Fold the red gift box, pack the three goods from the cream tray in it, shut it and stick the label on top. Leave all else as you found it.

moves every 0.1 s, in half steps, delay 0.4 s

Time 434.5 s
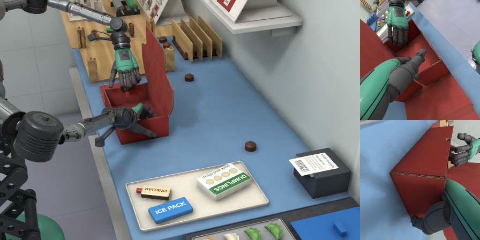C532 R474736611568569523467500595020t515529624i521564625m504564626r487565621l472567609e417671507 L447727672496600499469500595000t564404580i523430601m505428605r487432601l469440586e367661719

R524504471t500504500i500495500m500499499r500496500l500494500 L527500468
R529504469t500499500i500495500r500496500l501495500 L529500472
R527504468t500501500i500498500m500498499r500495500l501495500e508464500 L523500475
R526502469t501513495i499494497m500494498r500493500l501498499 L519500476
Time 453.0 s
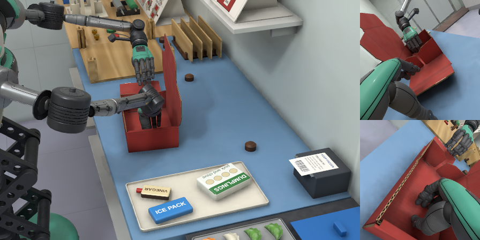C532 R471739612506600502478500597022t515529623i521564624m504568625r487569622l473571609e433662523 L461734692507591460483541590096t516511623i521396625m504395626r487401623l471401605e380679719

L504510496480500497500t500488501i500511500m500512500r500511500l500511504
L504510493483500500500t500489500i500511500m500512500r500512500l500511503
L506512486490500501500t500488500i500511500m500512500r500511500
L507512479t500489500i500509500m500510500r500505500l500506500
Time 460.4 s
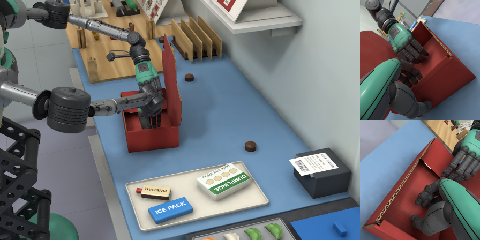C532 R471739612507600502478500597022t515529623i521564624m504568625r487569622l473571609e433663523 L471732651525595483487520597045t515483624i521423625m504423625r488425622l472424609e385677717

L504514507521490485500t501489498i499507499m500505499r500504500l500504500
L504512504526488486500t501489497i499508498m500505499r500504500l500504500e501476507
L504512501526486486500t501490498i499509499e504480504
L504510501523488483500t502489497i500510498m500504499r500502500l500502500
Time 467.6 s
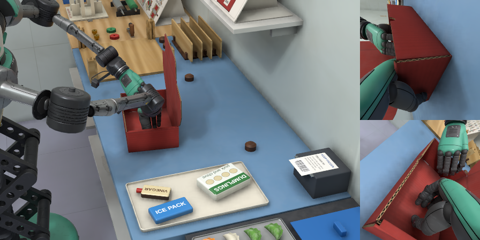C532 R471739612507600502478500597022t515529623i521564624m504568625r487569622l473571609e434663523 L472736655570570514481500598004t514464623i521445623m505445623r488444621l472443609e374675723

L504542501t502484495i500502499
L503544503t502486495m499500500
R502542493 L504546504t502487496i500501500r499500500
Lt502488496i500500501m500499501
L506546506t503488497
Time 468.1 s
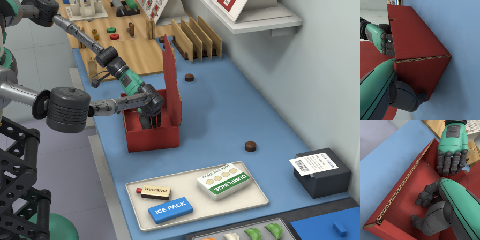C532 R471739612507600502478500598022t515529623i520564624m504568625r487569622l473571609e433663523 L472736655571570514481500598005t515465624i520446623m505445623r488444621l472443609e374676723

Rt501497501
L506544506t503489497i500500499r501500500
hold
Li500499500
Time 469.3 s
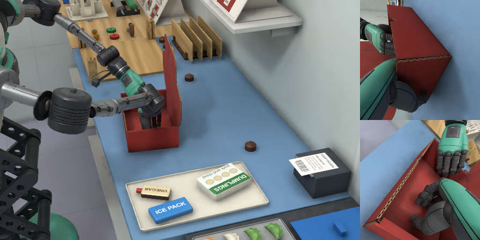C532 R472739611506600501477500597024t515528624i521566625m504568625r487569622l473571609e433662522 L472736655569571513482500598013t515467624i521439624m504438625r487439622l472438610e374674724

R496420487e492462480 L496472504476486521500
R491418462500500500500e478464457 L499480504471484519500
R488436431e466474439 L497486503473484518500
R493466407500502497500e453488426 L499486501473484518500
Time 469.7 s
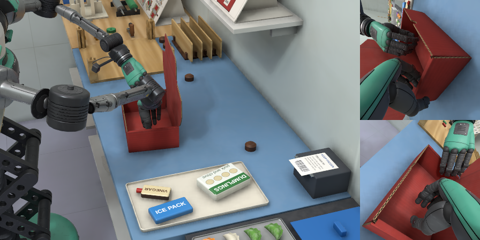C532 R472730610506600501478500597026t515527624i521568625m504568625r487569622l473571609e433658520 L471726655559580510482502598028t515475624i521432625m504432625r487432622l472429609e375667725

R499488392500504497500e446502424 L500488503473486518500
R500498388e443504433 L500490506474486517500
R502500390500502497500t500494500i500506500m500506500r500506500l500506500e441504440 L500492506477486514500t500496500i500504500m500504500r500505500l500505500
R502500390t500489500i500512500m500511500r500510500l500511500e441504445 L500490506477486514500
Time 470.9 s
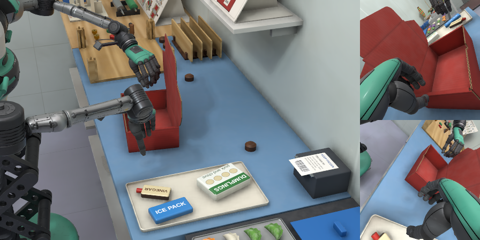C532 R470711555512599502482500598071t515504624i521590626m504589625r487587622l473590609e403652487 L469717657527593473444538574017t515470624i521438625m504438625r487439622l472438609e371667727

R502500390500502497500r500501500 L499494504477486517500i500505500m500504500r500504500
R503500391500504497500 L498494507476486515500t500496500i500505500m500504500
R503498391497504497500 L497496508476486515500t499496500m500504500
R500498391497504497500 L497496508479486515500t499496500m500503500
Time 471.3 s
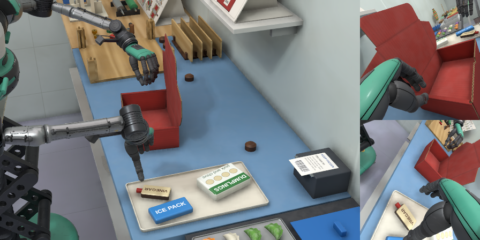C532 R471711531514599502484500599096t515489623i521602625m504606625r487606621l472603603e393653482 L468715658519589458432543559009t515467624i521443625m504443625r487445622l472445609e369669727

R500498391 L497496506479486515500t500496500
R502500390500502497500 L497496506476486515500t500496500
R503500402500502497500 L496496507474486517500t500498499i500502499
R501500424499502499500 L496494510473486518500t501489496i499507497m500503499
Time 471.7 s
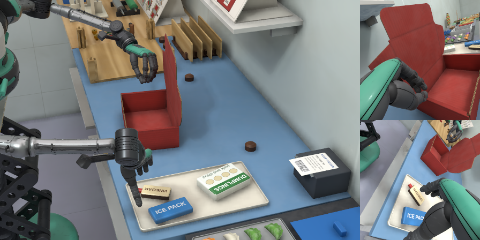C532 R471710507517599502487500599096t515488623i521604625m504606625r487607621l472604602e388653480 L468713659514582444421543544000t515463624i521449626m504447625r487449622l472447609e367670728

R501500452499502499500 L494494511473484518500t503479491i499513495m500506498
R500498480 L494496511473484518500t502486495i499509497m500504499e477518500
R501498496 L494494511473484518500t501496499i500504499m500501500e477524497
L493496510476486515500t501500500i499502499m500500499e479518498
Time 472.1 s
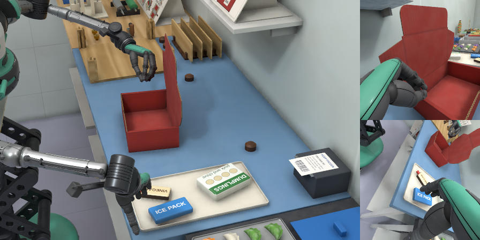C532 R471710484519598502488500599096t515488623i521604625m504606625r487607621l472604602e390654481 L467712660511572432412540527000t515460624i521449626m504449625r487449622l472447609e364671728

L493494510480488514500i500502499e480510500
L493494510480490514500e482510501
L490492513477488514500m500501500e479508501
L488492517476486515500e473506501
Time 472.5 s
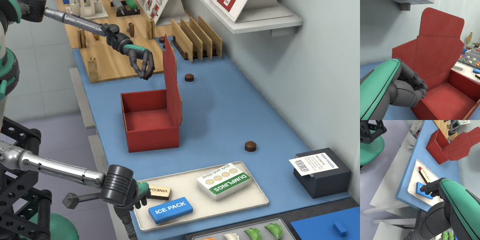C532 R472710477520598502489500599096t515488623i521604625m504606625r487607621l472604602e392654482 L466710661511558419405530509000t514457623i521449626m504451625r487449622l472447609e360674728

L487488521479486515500e472500502
L484490521481490512500e472498502
L484488521486494508500e475496502
R500500500 L487486521490496507500e476492504
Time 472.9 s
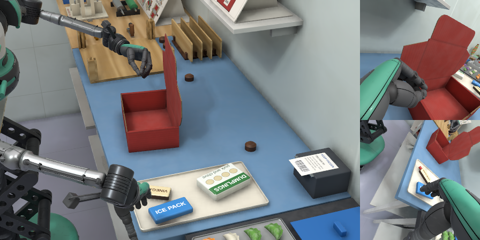C532 R472710477520598502489501599096t515488623i521604625m504606625r487607621l472604602e393654482 L464709664513545412402521496000t515459624i521449626m504450624r487449622l472447609e355676728

L486486520493496504500e480488505
L486482517496498501500e482486504
L487480515499498501500e484484504
L487480515t501497499i499503499e484484504
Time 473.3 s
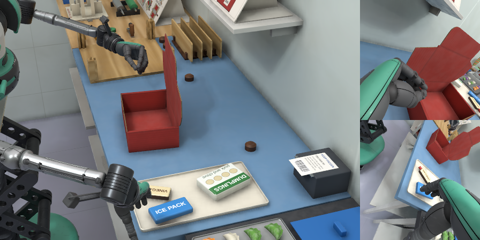C532 R472710477520598502489501599096t515488623i521604625m504606625r487607621l472604602e393654482 L461706668517534408402510486000t515459624i521449626m504451625r487449622l472447609e349675729

L487482513
L489478511
L487476510
L489476508e489480503
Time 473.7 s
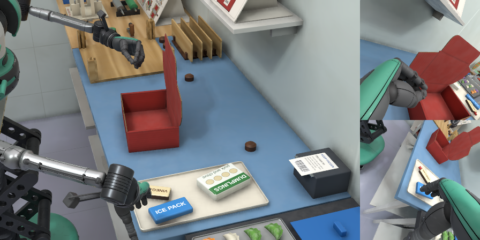C532 R472710477520598502489501599096t515488623i521604625m504606625r487607621l472604602e392654482 L458702672519531407402507483000t515459624i521449626m504451625r487449622l472447609e345672730

L490474507e490486501
L489474505e489480503
L490476504i500503499e489480503
L493480504e490486501
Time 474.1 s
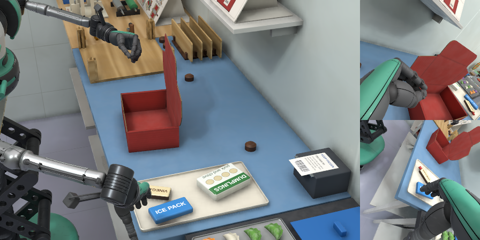C532 R472710477520598502489501599096t515488623i521604625m504606625r487607621l472604602e392654482 L456697675519532407402507483000t515459624i521449626m504451625r487449622l472447609e342667731

L494486503t500497499e494496500
Le497500500
hold
Lt501497499
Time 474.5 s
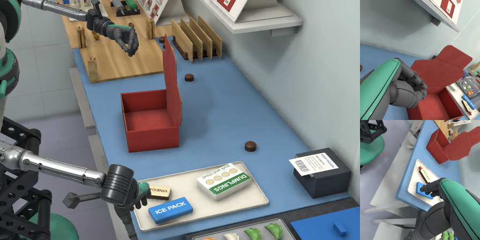C532 R472710477520598501489501599096t515488623i521604625m504606625r487607621l472604602e393654482 L453692676519532407402507482000t515459624i521449626m504451625r487449622l472447609e340663731

hold
hold
hold
hold
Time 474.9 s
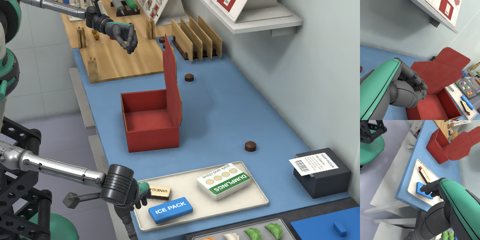C532 R472710477520598501489501599096t515488623i521604625m504606625r487607621l472604602e392654482 L453690677519531407402507483000t514459624i521449626m504451625r487449622l472447609e339662731

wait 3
B500499505
B502497516
B504495531
L501500499499500501500 B505492545
B506490556
B507489565
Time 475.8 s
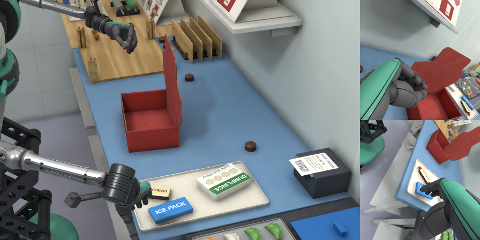C532 R473710478520598502488501599096t515488623i521604625m504606625r487607621l472604602e393654482 L452690678520531407402507482000t515459624i521449626m504451625r487449622l472447609e338662731

B507488570
B508487572
B508488571
B507489567
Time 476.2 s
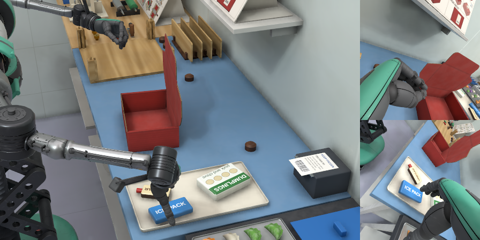C532 R493710495519598505474501597096t515488623i521604625m504606625r487607621l472604602e410654486 L443690689533531411406507468000t515459624i521449626m504451625r487449622l472447609e325662727

B506490559
B505491549
B504494536
B502496522
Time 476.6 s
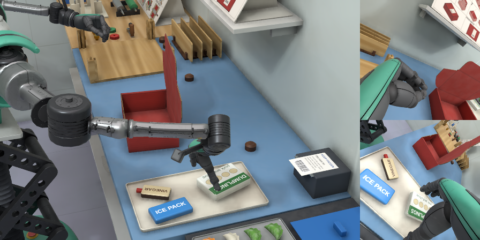C532 R517710526518598509454501589096t515488623i521604625m504606625r487607621l472604602e438654499 L427690704551531420415507448000t515459624i521449626m504451625r487449622l472447609e303662716

hold
hold
hold
hold
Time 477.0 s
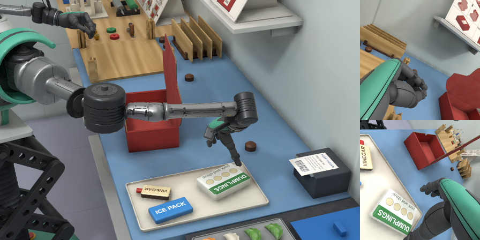C532 R528710547516598511442501582096t515488623i521604625m504606625r487607621l472604602e456654511 L415690711562531428423507437000t515459624i521449626m504451625r487449622l472447609e289662705

hold
hold
hold
hold
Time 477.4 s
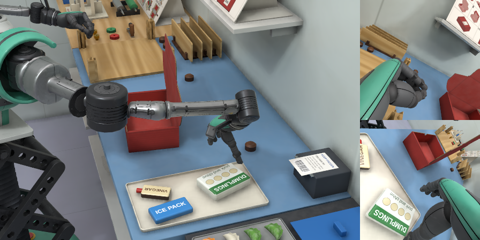C532 R528710547517598511442501581096t515488623i521604625m504606625r487607621l472604602e457654513 L414690712562531428423507437000t515459624i521449626m504451625r487449622l472447609e288662704

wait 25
R500502500
R500514500
R499528501
R499544501
R497554503
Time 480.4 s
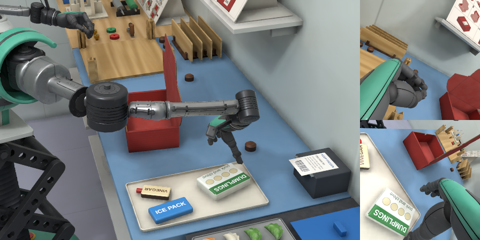C532 R528710547517598511442501581096t515488623i521604625m504606625r487607621l472604602e457654513 L414690712562531428423507437000t515459624i521449626m504451625r487449622l472447609e288662704

R500560503501500499500
R500560503
R499562501
R499558501
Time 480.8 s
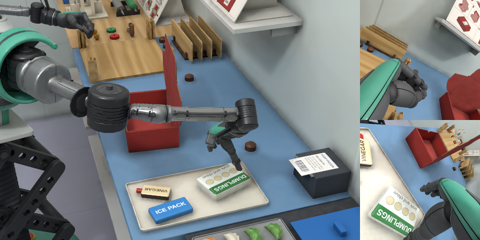C532 R528717548516598511442501581096t515488623i521604625m504606625r487607621l472604602e458655513 L414690712562531428423507437000t515459624i521449626m504451625r487449622l472447609e288662704

R499548499
R500536500
R500520500
hold
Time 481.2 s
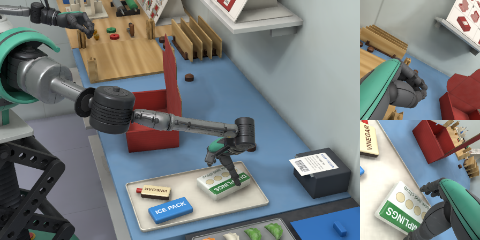C532 R528731548517598511442500581096t515488623i521604625m504606625r487607621l472604602e459658516 L414690712562531428423507437000t515459624i521449626m504451625r487449622l472447609e288662704

Ri500502499
Rt500508501i501500500m500497500r500497500l500498501
Rt500510501m500495500r500494500l500497502
Rt500509501
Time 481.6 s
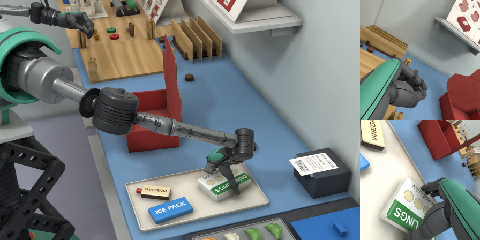C532 R528737548517598512442500581096t515488623i521605625m504606625r487607621l472604602e461660518 L414690712562531428423507437000t515459624i521449626m504451625r487449622l472447609e288662704

Rt500501501i500501500m500495500r500495500
Rm500495500r500494500l500497501
Rm500495500r500494500l500497502
Rm500495500r500494500
Rt500504501i500497501m501500500r500499500l500498501
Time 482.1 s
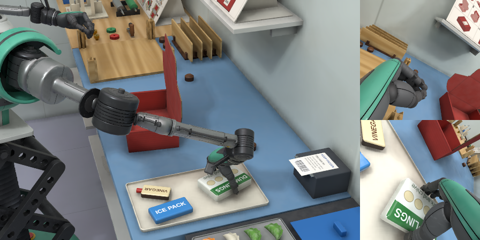C532 R528737548517598512442500581093t515495624i522604625m504602625r487602621l472602604e461660518 L414690712562531428423507437000t515459624i521449626m504451625r487449622l472447609e288662704

Rt500511502i499494502m500499500r500499500l500497501
Rt500516502i499492502m500499500r500498501
Rm500497500
Rt499513502i500493502m500496500
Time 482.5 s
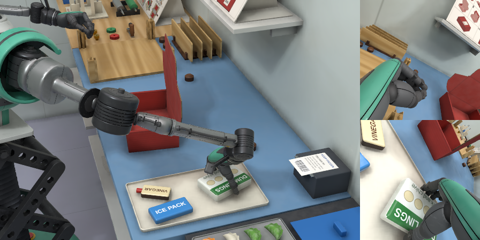C532 R528737548517598512442501581094t515492624i521604625m504597625r487597621l472599605e461660518 L414690712562531428423507437000t515459624i521449626m504451625r487449622l472447609e288662704

hold
Rr501497500
Rr501498500
hold
hold
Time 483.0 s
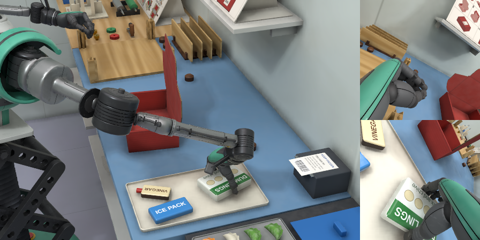C532 R528737548517598512442500581089t516496625i521602625m504598625r487597622l472596606e461660518 L414690712562531428423507437000t515459624i521449626m504451625r487449622l472447609e288662704

R500476500500504500500
R497448500500506500500
R483424503500508500500
R463414508500510500500
R436434515501512499500
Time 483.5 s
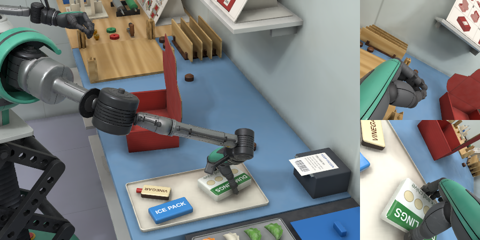C532 R528737548517598512442500582090t515495625i521602625m504597625r488597621l472596606e461660518 L414690712562531428423507437000t515459624i521449626m504451625r487449622l472447609e288662704

R415462521503512500500
R402480525501512501500e419488437
R399484525501510501500e422494448
R398486527501510501500
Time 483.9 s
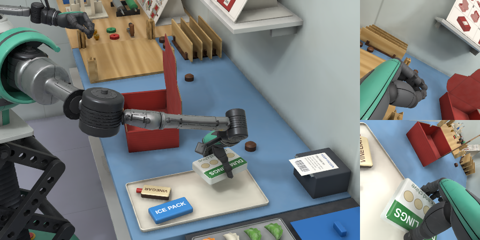C532 R523721550518598510448501585090t515495625i521602625m504597625r488597621l472596606e454655509 L414690712562531428423507437000t515459624i521449626m504451625r487449622l472447609e288662704

R396488525501510501500
R398488527501510501500
R405488534501510501500
R419492554501510501500
